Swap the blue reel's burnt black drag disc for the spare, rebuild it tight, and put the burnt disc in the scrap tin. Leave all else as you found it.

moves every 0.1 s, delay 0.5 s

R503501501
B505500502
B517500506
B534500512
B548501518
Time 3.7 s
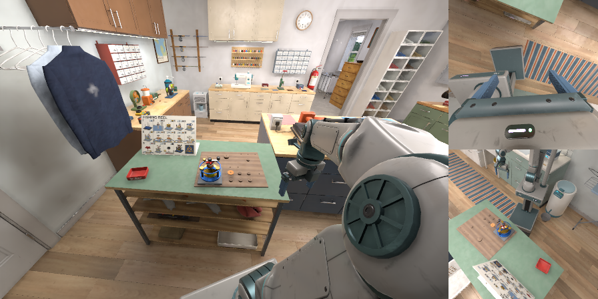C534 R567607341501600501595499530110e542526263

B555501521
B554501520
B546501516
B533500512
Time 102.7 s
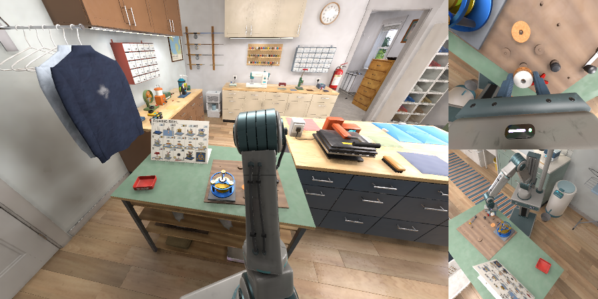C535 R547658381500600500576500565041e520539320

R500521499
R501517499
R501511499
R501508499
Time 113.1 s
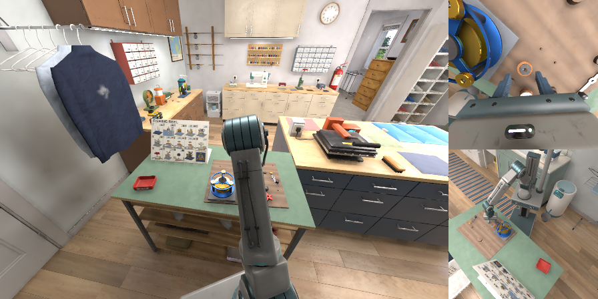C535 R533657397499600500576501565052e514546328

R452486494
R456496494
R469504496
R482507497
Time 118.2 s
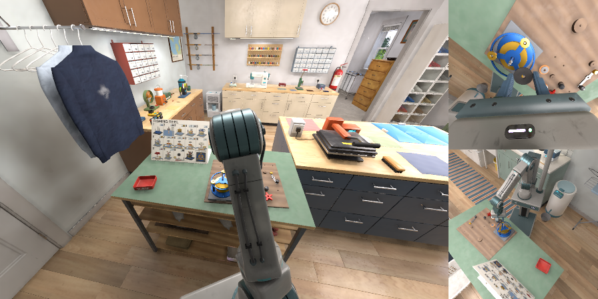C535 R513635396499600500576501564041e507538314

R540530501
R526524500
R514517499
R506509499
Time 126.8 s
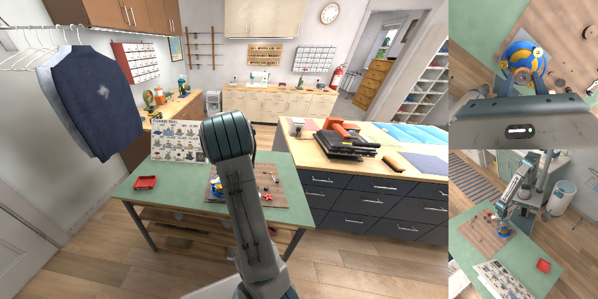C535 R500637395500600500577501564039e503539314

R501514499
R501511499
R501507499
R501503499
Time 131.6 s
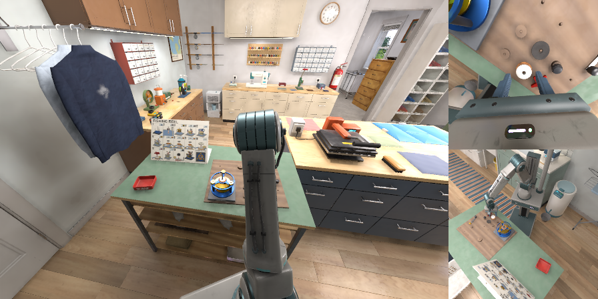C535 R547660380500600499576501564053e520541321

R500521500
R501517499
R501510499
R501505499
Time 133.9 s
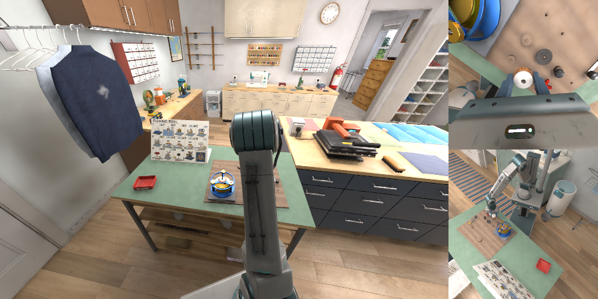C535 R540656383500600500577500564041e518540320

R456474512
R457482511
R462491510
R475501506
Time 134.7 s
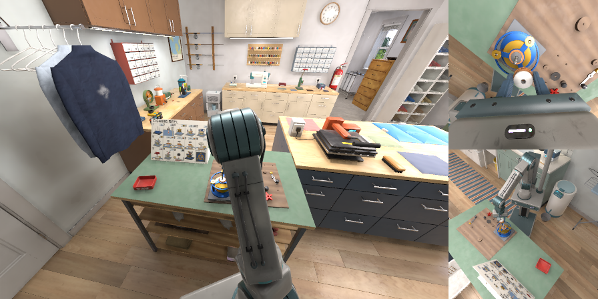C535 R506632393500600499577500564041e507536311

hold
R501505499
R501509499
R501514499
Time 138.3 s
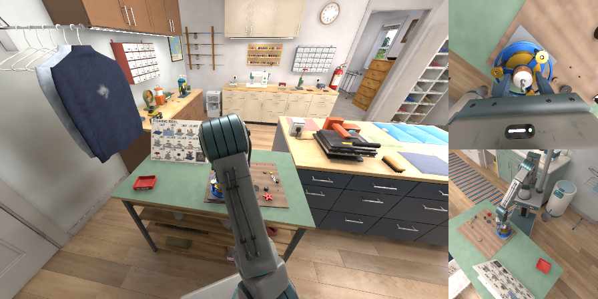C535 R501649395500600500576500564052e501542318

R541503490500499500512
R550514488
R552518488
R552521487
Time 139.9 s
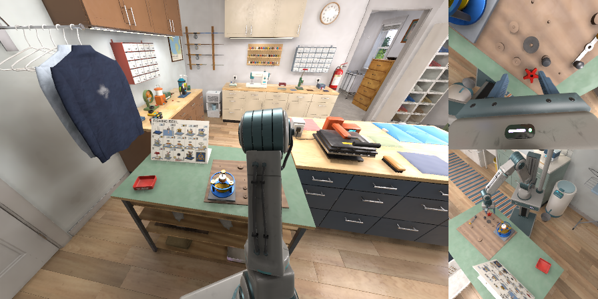C535 R555654381499600500574500567064e524539319

hold
R501507498
R502514496
R502520496500501500500
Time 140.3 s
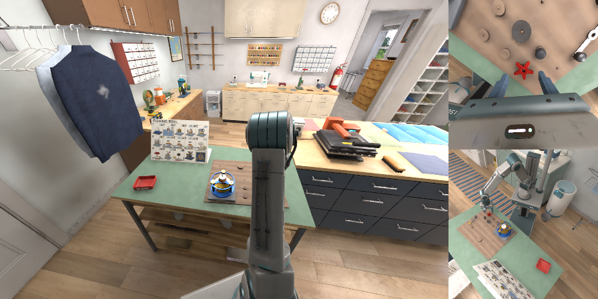C535 R562660379499600500574500567064e528541323

R502521498
R501517499
R501511499
R501505499
hold
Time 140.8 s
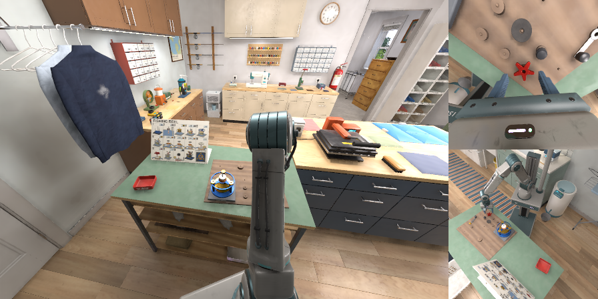C535 R562662379500600500574500567064e528542324

hold
R501501499500500500460
R501501499500500500460
R501500499500500500460
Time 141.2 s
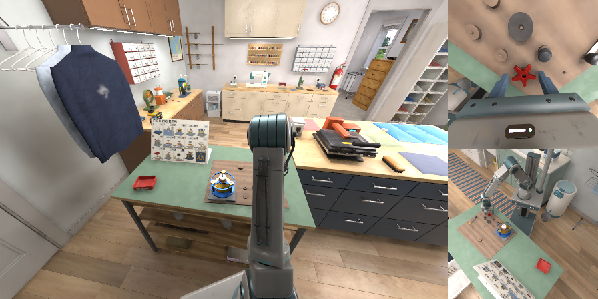C535 R562669378500600500575500566064e529545328

R500500499500500500490
R500500499500500500490
R501501499500500500490
hold
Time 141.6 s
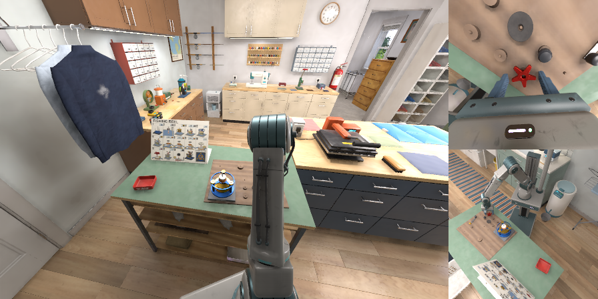C535 R562670378500600500575500566056e529545328

hold
hold
hold
hold
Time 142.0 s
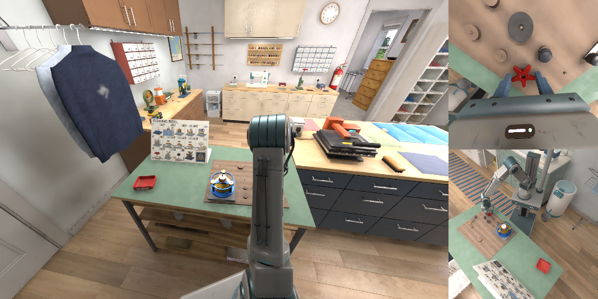C535 R562670378500600500575500566051e529545328

R500495499
R499488500
R493478501500497500500
R485472503500494500500
R473468506500491500500
R464467508500489500500
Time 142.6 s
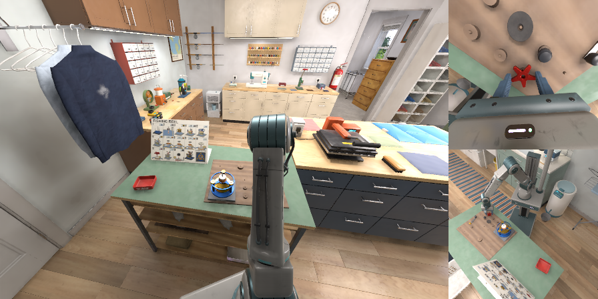C535 R562670378500600500575500566051e529545328

R458469509500487500500
R456471509500487501500e481496492
R455474510500487501500
R454475511500487500500
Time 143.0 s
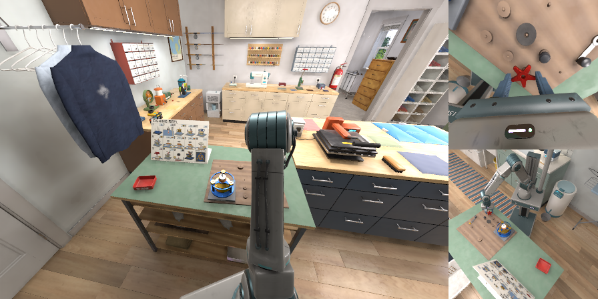C535 R558660380500600500571500570051e527542323

R454477510500487500500
R453479510500487501500
R452481511500487501500
R452482511500487500500
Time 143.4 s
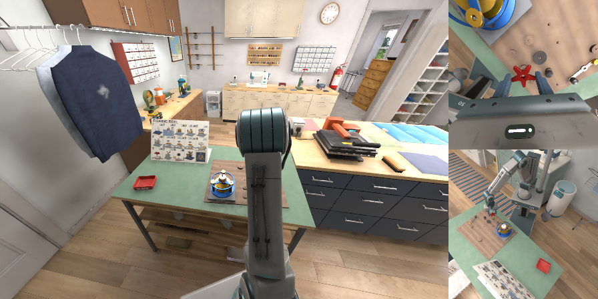C535 R543649383500600500560500580051e521537315

R455486510500488500500
R461491508500490500500
R473499506500493501500
R484504503500495501500
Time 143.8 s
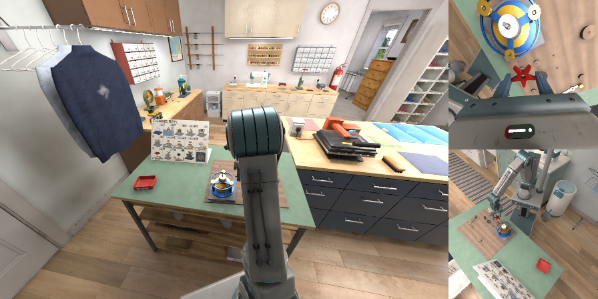C535 R522638389500600500542500591051e515535311

R494504500
hold
R501501499
hold
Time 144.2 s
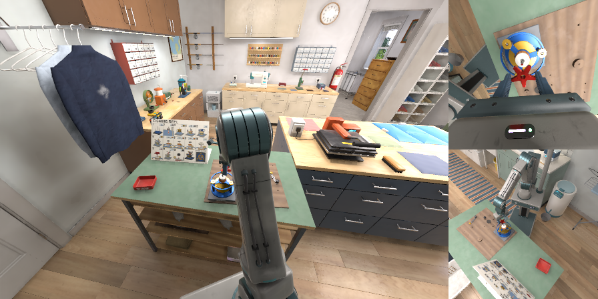C535 R506633393500600499528500596051e510536312

hold
hold
R501504499
R502509499
R502513499
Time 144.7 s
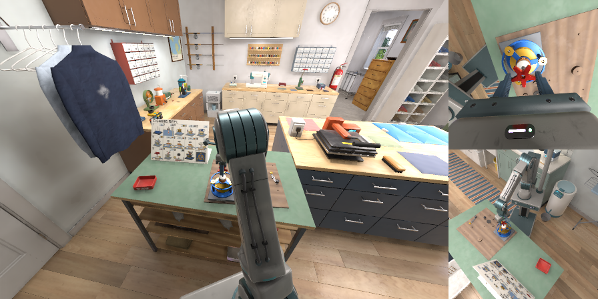C535 R501634394499600499524501597051e509537313

R502514499
R501514499
R501512499
R501509499
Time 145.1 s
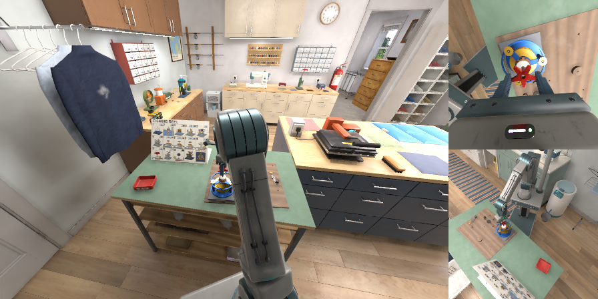C535 R501634395499600499524501597051e509537313

R502506499
hold
hold
hold
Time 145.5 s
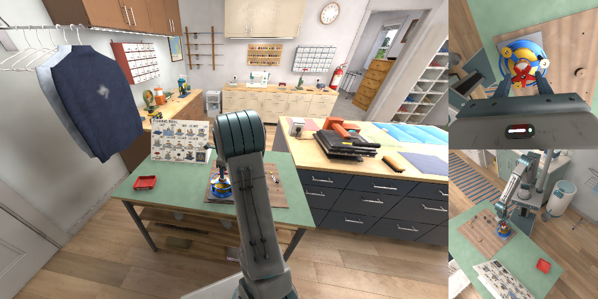C535 R502640395499600499524501597051e508539315

R501500498500523500500
R500500497500547499500e482507504
R500500497500559499500
R499500497499559499500
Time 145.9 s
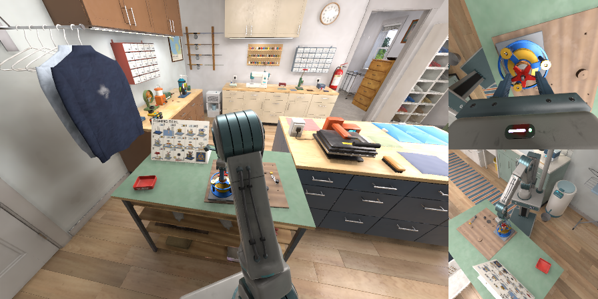C535 R502642395499600500524500597051e508539316

R499501497499559499500
R499500497499555499500
R499500497500536500500
R500500498500515500500
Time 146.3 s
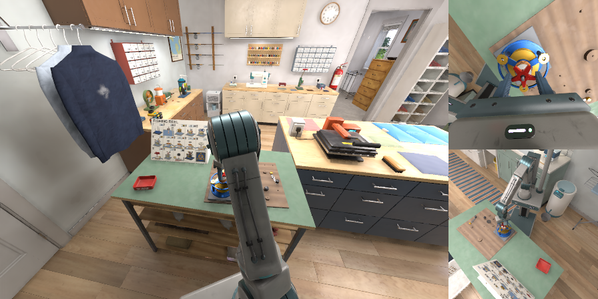C535 R501642394500600500561500579051e506539315

hold
hold
R501500498500500500514
R501500498500500500513
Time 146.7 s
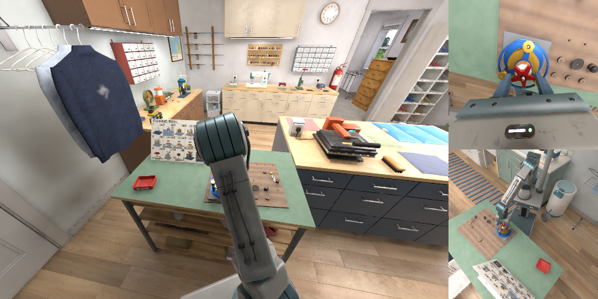C535 R501642394500600500598500520051e500540314

hold
hold
R501501500
R502500506500499500500
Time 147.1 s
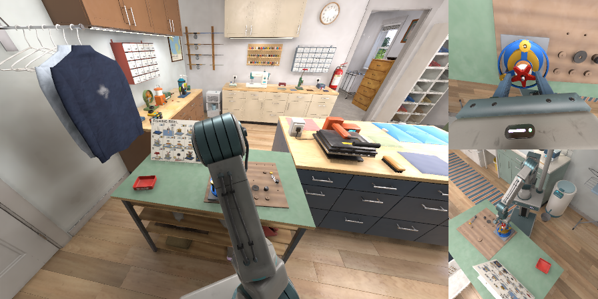C535 R500642393499600500600501507051e499540314

R504499512500498500500e493514518
R508500515500497500500
R511501515500497500500
R516500514500496500500
R520500514500495500500
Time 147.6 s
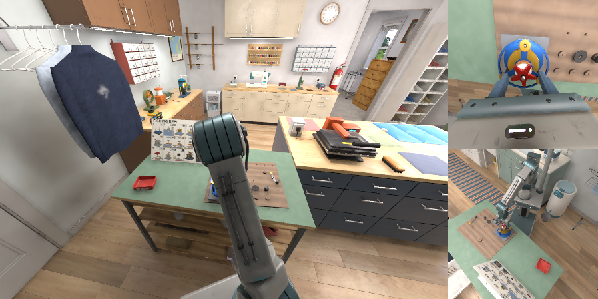C535 R500642393499600500600501507064e499540314

R525501509500495500500
R527501502501495500500
R525501491501495500500
R520500483501494500500
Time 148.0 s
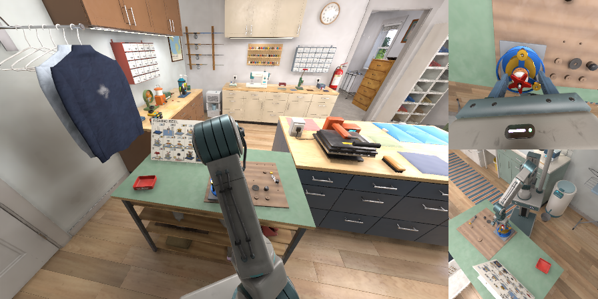C535 R502642398500600500600500510064e498543318

R512500477500494500500
R503500475500494500500
R492500476500495500500
R484500480500495500500
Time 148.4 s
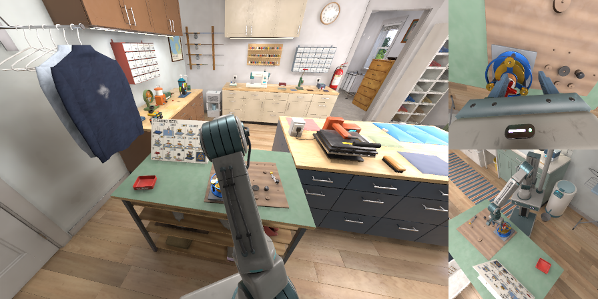C535 R511642403500600499599500517064e502545322

R478500488499494500500
R475500496499494500500
R475500506500494500500
R477501513500495500500
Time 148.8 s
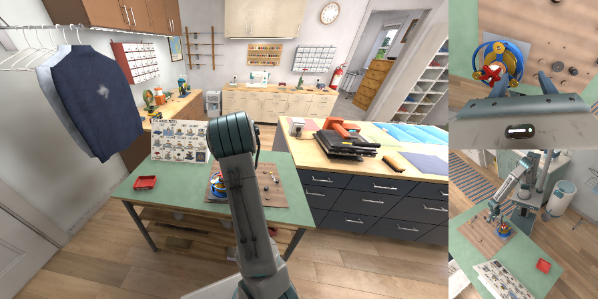C535 R517642396499600500597501524064e506540317

R485501521500495501500
R494501526500495501500
R505501526500495501500e493520528
R513502524501495500500e497519526
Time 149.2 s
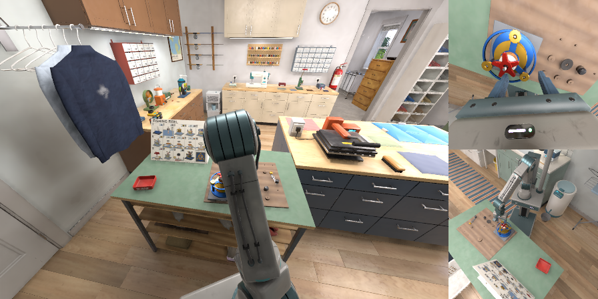C535 R508642391500600500595500532064e504538313

R521501518501495500500e503514522
R525501510501494500500
R526500500500494500500
R525501491500494500500
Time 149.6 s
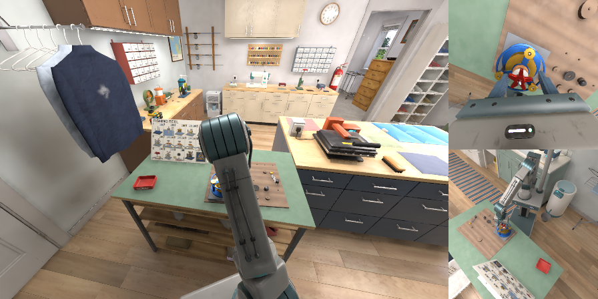C535 R502642399500600499592501540064e502542319

R519500482500495500500
R512500477501495500500
R501500475501495500500
R492500476500494500500
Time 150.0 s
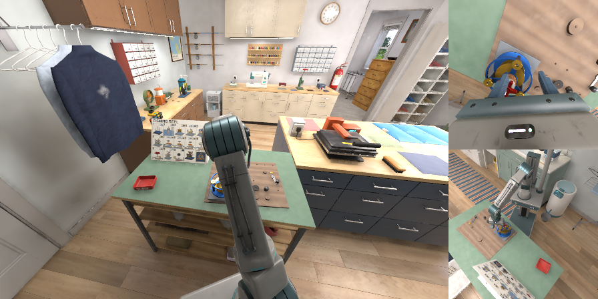C535 R508642406500600500589501547064e503546324

R483500480499494500500
R477500487500494500500
R474500496500494500500
R474501505500495500500
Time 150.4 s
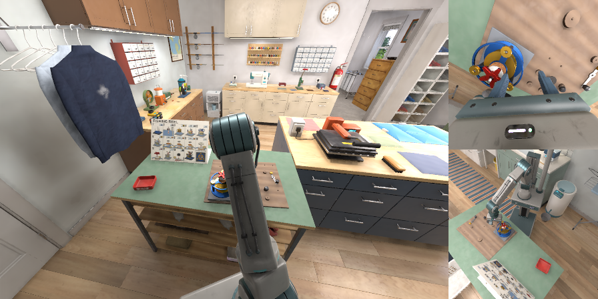C535 R515643401500600500585500553064e507542321

R478501515499495500500
R484501521500495501500
R494501525500494501500
R504501525500495501500
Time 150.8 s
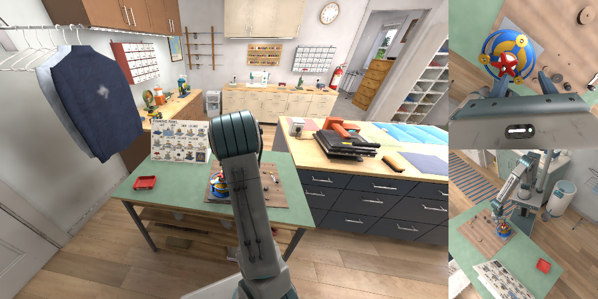C535 R510643393500600500580500560064e506539315

R514501523500495500500
R520501518501495500500
R524501509501494500500
R526500499501494500500
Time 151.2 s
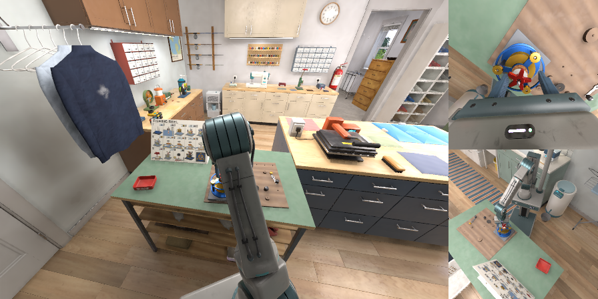C535 R501642398500600499576500565064e503542319

R523500489501495500500
R518500482500495500500e503497497
R508500478500494500500
R499500477500494500500
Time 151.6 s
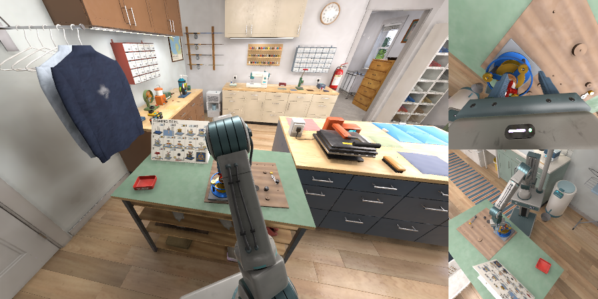C535 R504643408500600499570501571064e504547326

R497500483
R498500492
hold
hold
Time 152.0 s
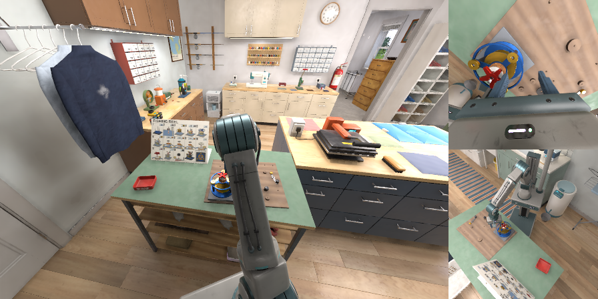C535 R513643405500600500564500577064e508544324

hold
R494500491500498500500
R486500485500496500500
R477500486500494500500
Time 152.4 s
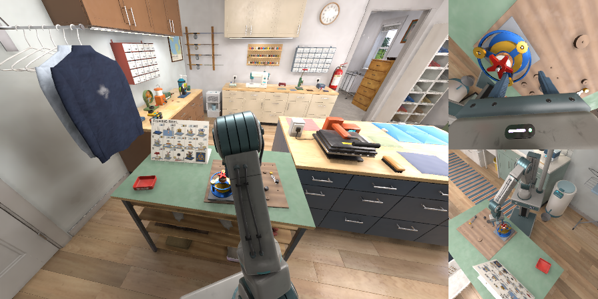C535 R512643399500600500560500580064e509541320

R474501495500494501500
R474501506500495501500
R478501514500495500500
R485501521500495500500
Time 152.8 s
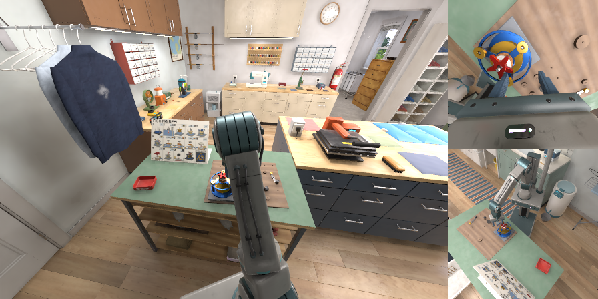C535 R512643398500600500560500580063e508541319

R493501524500494500500
R505501525500495501500
R513501523500495501500
R521501517501495501500
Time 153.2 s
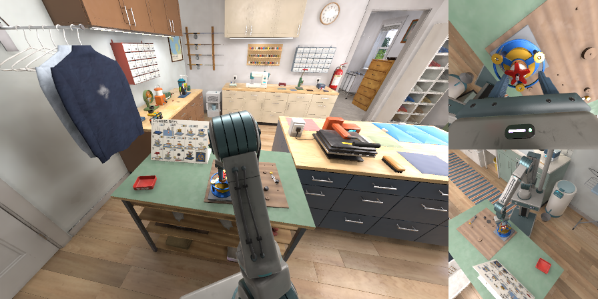C535 R502643397500600500553500585064e506540318

R525501508501494500500
R525500497501494500500
R523500489500495500500
R517500482500495500500
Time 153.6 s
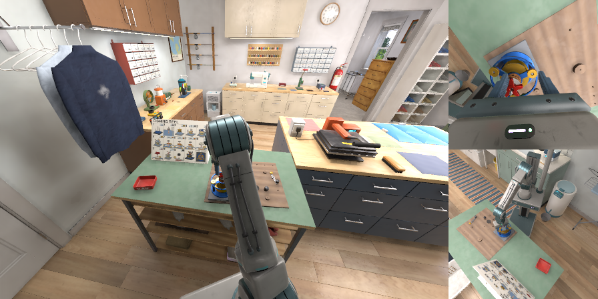C535 R498643406500600499546501589064e504546325

R509501476500494500500
R499501474500494500500
R491500475500495500500
R483500480500495500500e489499494
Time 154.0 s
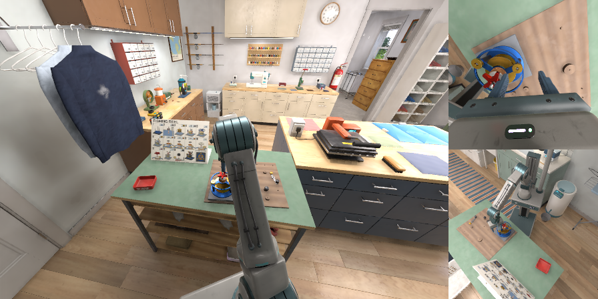C535 R507643410500600500539500592064e508547328

R477500485500494500500
R479501489
R486502492499497500500
R494501495
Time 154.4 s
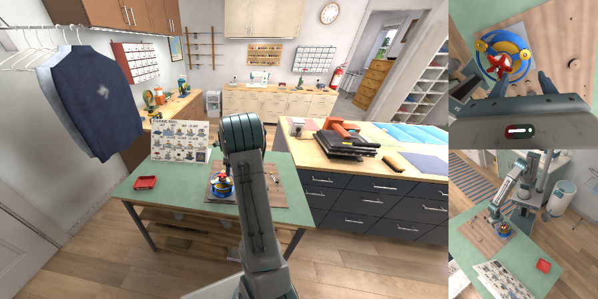C535 R510643402499600500532500595064e511542322

hold
hold
hold
R501501499
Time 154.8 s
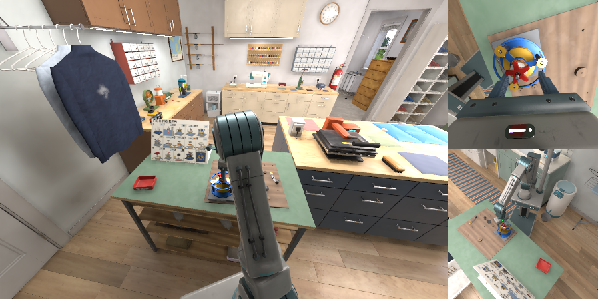C535 R503643396500600500525500597064e508540317

hold
R499501499
R497501499501499500500
hold
R500500498500499500460
R501500499500500500460
R501500499500500500460
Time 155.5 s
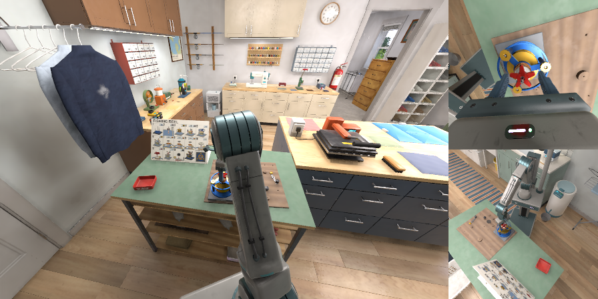C535 R501644395500600499524501597064e507540317

R501500499500500500490
R501500499500503500490
R501500499500518500490
R501500499500534500500
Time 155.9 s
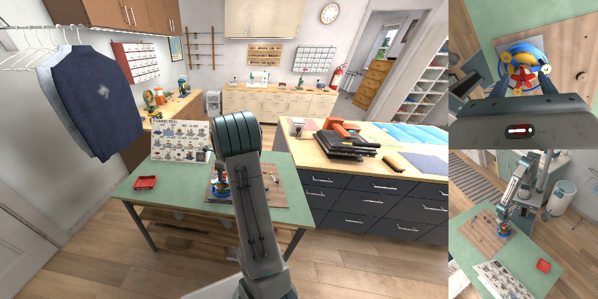C535 R500644395500600500523500597063e507540317

R501500499499543500500
R501501499499543500500
R501500499499536500500
R501500498499527500500
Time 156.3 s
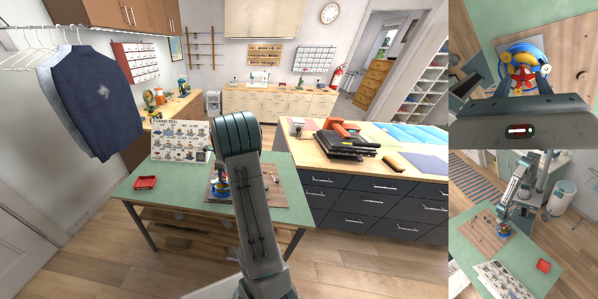C535 R500644395500600500524500597051e507540317

R501500498499522500500
R501500498499521500500
R501500498499521500500
R501500498499521500500
